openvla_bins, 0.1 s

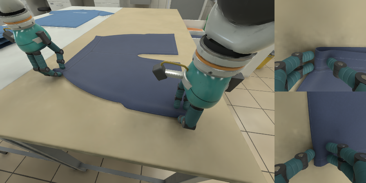R 111 50 266, 3 60 80, 23 -78 58, 19, tips 0 -18 146, 12 18 147, -12 19 146. L -291 -83 395, 3 60 80, 16 -79 59, 21, tips 0 20 146, 12 -19 147, -12 -19 147. Base. Head 0 46. Camera 436, 0 -70 -72

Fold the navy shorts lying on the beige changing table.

128 128 128 128 128 128 22 128 129 128 128 127 128 128 127 128 128 128 128 128 128 128 24 128 127 128 128 129 128 128 129 128 128 128 128 128 128
